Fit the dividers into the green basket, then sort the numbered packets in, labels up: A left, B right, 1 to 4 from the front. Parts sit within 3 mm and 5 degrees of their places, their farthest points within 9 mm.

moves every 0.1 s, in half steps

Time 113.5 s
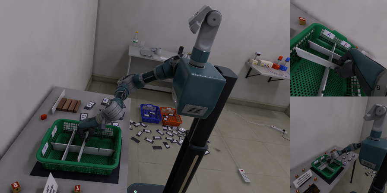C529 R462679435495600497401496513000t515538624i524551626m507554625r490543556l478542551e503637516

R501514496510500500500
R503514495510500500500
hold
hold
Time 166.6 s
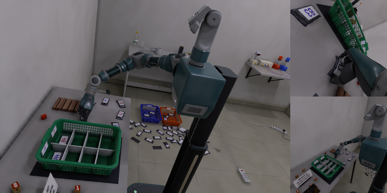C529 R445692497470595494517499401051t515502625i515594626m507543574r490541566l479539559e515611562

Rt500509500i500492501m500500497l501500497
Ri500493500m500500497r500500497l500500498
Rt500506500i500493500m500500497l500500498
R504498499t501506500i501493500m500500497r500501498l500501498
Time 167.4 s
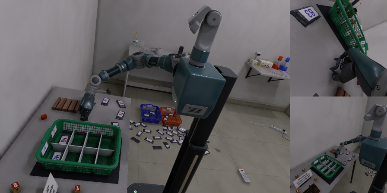C529 R445691497470595494517499401027t516518624i516577625m507544566r490542559l478541554e515611562

R502494498t499512498i500488498m500500497r500501498l500501498
Rt499507499i499494499r500501498
Rt499501500i499499500
Rt500499501i500501501m500500501r500499500l501499500
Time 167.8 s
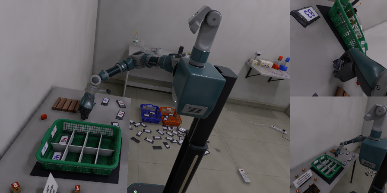C529 R445691497470595494517499401014t515527623i515569624m507544564r490543557l478542552e515611562

Rm500500503r500499502l501499502
R502498498m500499504r500499503
Ri500499500m500499504r500499503l500499503
Rt500501500r500499503
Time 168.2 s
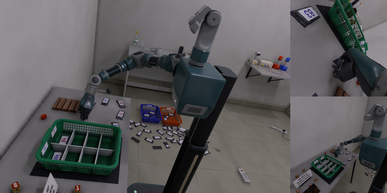C529 R445691497470595494517499401017t515525624i516571625m507544567r490542559l479541554e515611562

Ri499499500m500500503l500499502
Rt501500500r500500502l501499502
Ri500499500m500500503r500500502
Rl501500502
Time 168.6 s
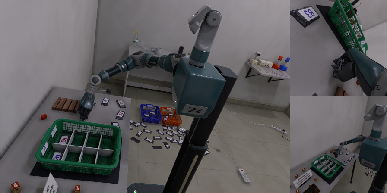C529 R445691497470595494517499401019t516524624i515572625m507543570r490541563l479539557e515611562

R502494498t499501500i500499500l500500501
R502480498r500500501l500500501
R502460500m499500502e502478510
R502434500e503464516
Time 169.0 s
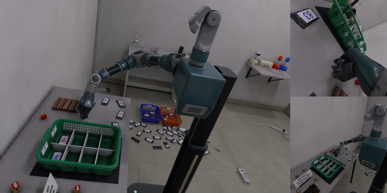C529 R445687497470595494517500401020t515523625i515573626m507543571r490541564l479539558e515609563

R503414495500502500500e505454519
R504402485r500500501
R505398469502502500500
R506416438502504500500
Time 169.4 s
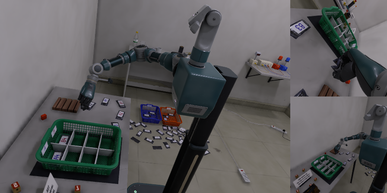C529 R445668495470595495516500401021t515522625i515573626m506543571r490541565l479539558e516599566

R511444409502504500500
R513474388502504502500e452484459
R514490382502506502500e447484450
R514498382502506502500e443486441
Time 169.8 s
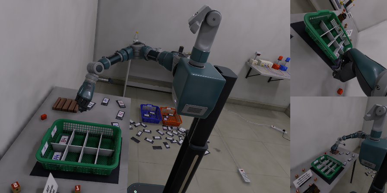C529 R447661474469595497513502401021t515522625i515573626m506543571r490541565l479539558e507595559

R516500384502506500500
R516498384502506502500
R516500382502506502500
R514498382502506502500e451498413
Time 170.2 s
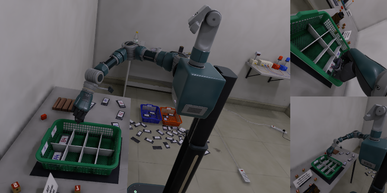C529 R450661450469595501509503400021t515522625i515573626m506543571r490541565l479539558e496594544

R514500382e453494407
R514498384502506502500
R514502384502506502500
R512518392500506502500
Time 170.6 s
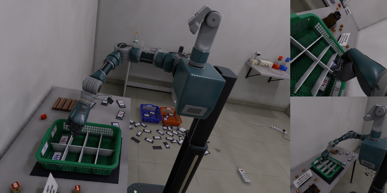C529 R452661426469595504505505400021t515522625i515573626m506543571r490541565l479539558e487593524

R513540409500504500500
R510562441e495540438
R505576471e501540457
R503578491500500502500e506544477
